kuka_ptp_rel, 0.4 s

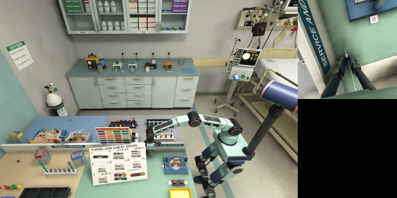R joints -3 67 -1 51 -1 62 2, 700 21 874, 0 -3 -100, -1 100 -3, 18. Torso joints 400. Base. Camera 724 806 2056, -2 -81 -59, -100 2 0

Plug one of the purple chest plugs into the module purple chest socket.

PTP_REL {A1 0.04, A2 0.64, A3 0.03, A4 -0.35, A5 0.01, A6 -0.23, A7 -0.04}
GRIP(0.0)
